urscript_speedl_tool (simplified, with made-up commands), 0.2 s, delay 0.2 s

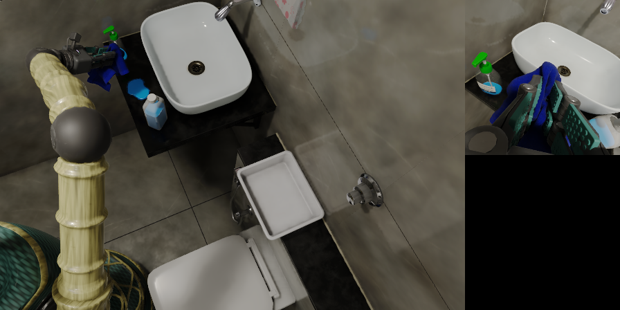R -365 1084 823, 59 57 57, 70 -1 -72, 14. Camera 2108, 5 92 40, 100 -6 0

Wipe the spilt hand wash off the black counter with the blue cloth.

speedl(in_tool([-0.180, 0.035, 0.127, -0.18, 0.00, 0.13]), a=5)
rq_move(237)
